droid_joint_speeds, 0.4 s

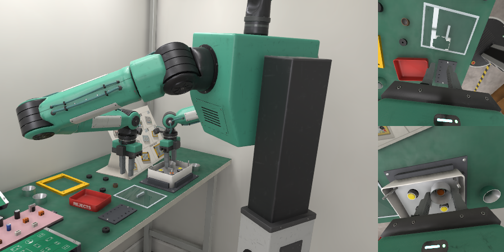R joints 66 14 -96 72 -107 75 32, 596 -34 66, -6 -3 -100, 50 -87 0, 49. L joints 48 56 -78 121 58 -82 4, 423 249 130, 0 0 -100, -87 -49 0, 29. Torso joints 798. Base. Camera -737 696 635, 83 -51 -24, -51 -86 6

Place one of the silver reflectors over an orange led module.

[0.02, 0.02, 0.01, 0.06, 0.00, 0.03, 0.03, 0.65, 0.00, 0.00, 0.00, 0.02, -0.01, 0.00, 0.01, 0.73, -0.001, 0.000, 0.000, 0.000]
